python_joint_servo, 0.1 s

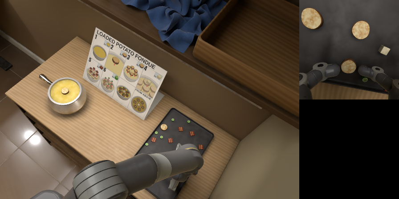R joints 6 31 -3 104 -8 50 -55, 607 -69 819, 4 3 -100, 87 50 5, 37, tips 0 -31 158, 30 125 157, 0 29 160, -30 125 157. Torso joints 648. Base. Camera 285 -141 1923, 36 35 -87, 79 -61 8
arm.servo_j([0.098, 0.544, -0.057, 1.812, -0.135, 0.871, -0.965])
arm.gripper.move(0.037)
arm.move_thumb(0.000, -0.031, 0.158)
arm.move_index(0.030, 0.125, 0.157)
arm.move_middle(0.000, 0.029, 0.160)
arm.move_ring(-0.030, 0.125, 0.157)
torso.move(0.648)
base.move(0.000, 0.000, 0.000)

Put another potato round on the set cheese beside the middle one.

arm.servo_j([0.098, 0.548, -0.055, 1.815, -0.132, 0.861, -0.962])
arm.move_index(0.030, 0.124, 0.157)
arm.move_ring(-0.030, 0.124, 0.157)
